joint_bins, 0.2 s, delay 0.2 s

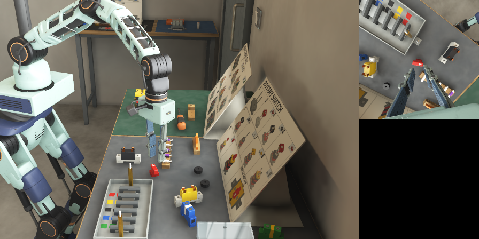R joints -1 56 -38 68 34 67 76, 615 -208 77, 0 0 -100, -91 42 0, 29. Torso joints 367. Base. Camera 956 -1118 681, -25 86 -45, 96 30 2

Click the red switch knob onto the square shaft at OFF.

136 125 142 127 117 126 72 53 128 128 128 128
